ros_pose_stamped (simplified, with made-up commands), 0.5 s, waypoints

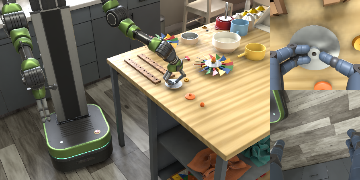R 660 -171 931, 0 0 -100, 100 0 0, 126, tips 0 -75 146, 12 74 147, -12 74 147. L 569 554 819, 0 -5 -100, 5 100 -5, 15, tips 0 16 128, 12 -18 131, -12 -15 130. Base. Camera 1911 -129 1810, -78 26 -56, 35 93 -6
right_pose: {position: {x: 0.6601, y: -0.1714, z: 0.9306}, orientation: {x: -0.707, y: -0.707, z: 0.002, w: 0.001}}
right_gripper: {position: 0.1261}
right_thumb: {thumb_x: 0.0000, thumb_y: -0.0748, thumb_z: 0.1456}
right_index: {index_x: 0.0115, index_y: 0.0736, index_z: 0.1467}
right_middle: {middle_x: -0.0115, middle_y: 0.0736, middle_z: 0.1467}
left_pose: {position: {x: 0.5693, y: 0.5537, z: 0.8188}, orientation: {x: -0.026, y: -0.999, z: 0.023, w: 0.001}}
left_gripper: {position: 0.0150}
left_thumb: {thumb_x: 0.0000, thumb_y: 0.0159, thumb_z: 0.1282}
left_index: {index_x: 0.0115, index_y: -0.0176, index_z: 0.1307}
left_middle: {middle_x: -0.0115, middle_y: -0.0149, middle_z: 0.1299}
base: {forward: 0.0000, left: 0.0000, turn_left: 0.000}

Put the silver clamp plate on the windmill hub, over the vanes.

right_pose: {position: {x: 0.6602, y: -0.1713, z: 0.9305}, orientation: {x: -0.707, y: -0.707, z: 0.002, w: 0.001}}
left_pose: {position: {x: 0.5696, y: 0.5538, z: 0.8337}, orientation: {x: -0.026, y: -0.999, z: 0.023, w: 0.001}}
left_gripper: {position: 0.0001}
left_thumb: {thumb_x: 0.0000, thumb_y: 0.0122, thumb_z: 0.1268}
left_index: {index_x: 0.0115, index_y: -0.0116, index_z: 0.1285}
left_middle: {middle_x: -0.0115, middle_y: -0.0120, middle_z: 0.1287}
base: {forward: 0.0000, left: 0.0001, turn_left: 0.000}
